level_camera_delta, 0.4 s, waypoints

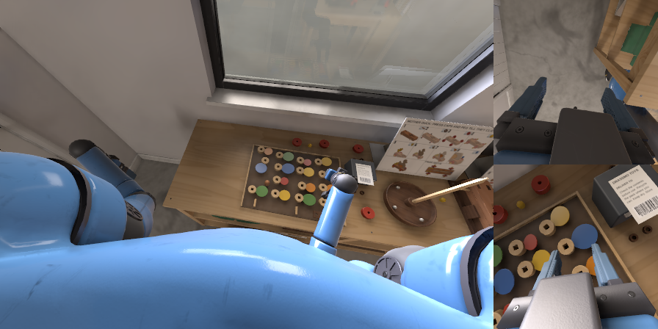R 427 733 339, 32 78 53, 86 -1 -51, 53. L -605 732 340, 0 100 0, 99 0 -15, 94. Base. Camera 1650, 0 88 48, 100 0 0

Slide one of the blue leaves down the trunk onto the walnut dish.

R366505561502498500500 L500500500 B500500500
